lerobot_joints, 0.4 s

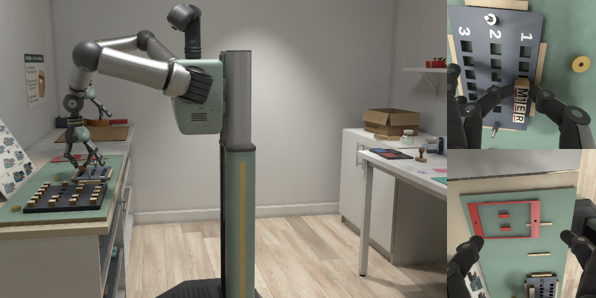R joints 144 49 -146 99 -75 30 -54, 512 -411 202, -1 -1 -100, -100 -1 1, 100, tips 0 -59 145, 23 101 130, 0 58 147, -23 102 129. L joints 108 6 -113 94 -69 20 -3, 492 -9 71, -6 1 -100, 100 0 -6, 13, tips 0 16 144, 23 -81 144, 0 -14 146, -23 -81 144. Torso joints 658. Base. Camera 216 1772 454, -15 -97 -19, -99 16 0
{"right_j1.pos": 144.4, "right_j2.pos": 49.3, "right_j3.pos": -146.5, "right_j4.pos": 99.2, "right_j5.pos": -75.2, "right_j6.pos": 29.8, "right_j7.pos": -53.8, "right_grip.pos": 79, "right_thumb_x.pos": 0.0, "right_thumb_y.pos": -59.4, "right_thumb_z.pos": 145.4, "right_index_x.pos": 23.0, "right_index_y.pos": 101.3, "right_index_z.pos": 130.4, "right_middle_x.pos": 0.0, "right_middle_y.pos": 58.2, "right_middle_z.pos": 146.6, "right_ring_x.pos": -23.0, "right_ring_y.pos": 102.2, "right_ring_z.pos": 129.3, "left_j1.pos": 108.5, "left_j2.pos": 6.1, "left_j3.pos": -113.2, "left_j4.pos": 93.7, "left_j5.pos": -68.6, "left_j6.pos": 20.0, "left_j7.pos": -2.9, "left_grip.pos": 10, "left_thumb_x.pos": 0.0, "left_thumb_y.pos": 16.4, "left_thumb_z.pos": 144.4, "left_index_x.pos": 23.0, "left_index_y.pos": -81.3, "left_index_z.pos": 143.8, "left_middle_x.pos": 0.0, "left_middle_y.pos": -14.4, "left_middle_z.pos": 145.5, "left_ring_x.pos": -23.0, "left_ring_y.pos": -80.6, "left_ring_z.pos": 144.1, "t1.pos": 658.5, "forward.pos": 0.0, "left.pos": 0.0, "turn_left.pos": 0.0}

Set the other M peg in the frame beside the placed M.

{"right_j1.pos": 144.4, "right_j2.pos": 49.3, "right_j3.pos": -146.5, "right_j4.pos": 99.1, "right_j5.pos": -75.1, "right_j6.pos": 29.8, "right_j7.pos": -53.8, "right_grip.pos": 79, "right_thumb_x.pos": 0.0, "right_thumb_y.pos": -59.7, "right_thumb_z.pos": 145.3, "right_index_x.pos": 23.0, "right_index_y.pos": 103.2, "right_index_z.pos": 129.2, "right_middle_x.pos": 0.0, "right_middle_y.pos": 58.6, "right_middle_z.pos": 146.9, "right_ring_x.pos": -23.0, "right_ring_y.pos": 102.3, "right_ring_z.pos": 129.2, "left_j1.pos": 108.2, "left_j2.pos": 6.1, "left_j3.pos": -113.3, "left_j4.pos": 93.7, "left_j5.pos": -68.3, "left_j6.pos": 19.6, "left_j7.pos": -2.8, "left_grip.pos": 0, "left_thumb_x.pos": 0.0, "left_thumb_y.pos": 1.8, "left_thumb_z.pos": 138.4, "left_index_x.pos": 23.0, "left_index_y.pos": -79.5, "left_index_z.pos": 144.4, "left_middle_x.pos": 0.0, "left_middle_y.pos": 6.5, "left_middle_z.pos": 136.2, "left_ring_x.pos": -23.0, "left_ring_y.pos": -78.4, "left_ring_z.pos": 145.1, "t1.pos": 658.5, "forward.pos": 0.1, "left.pos": -0.1, "turn_left.pos": 0.0}
